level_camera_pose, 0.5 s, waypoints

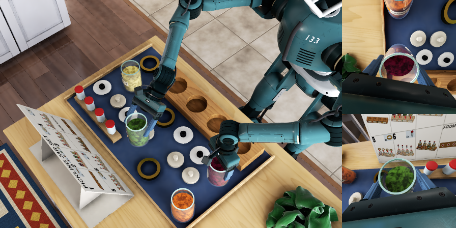R -155 1356 836, -49 64 -59, -77 0 64, 82. L 132 1361 676, -8 100 -4, -47 0 88, 81. Base. Camera 1497, -2 84 55, 100 2 0
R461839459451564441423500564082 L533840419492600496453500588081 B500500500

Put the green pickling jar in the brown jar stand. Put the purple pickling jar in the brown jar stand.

R501831487469564430409500541069 L554833450492600497456500590069
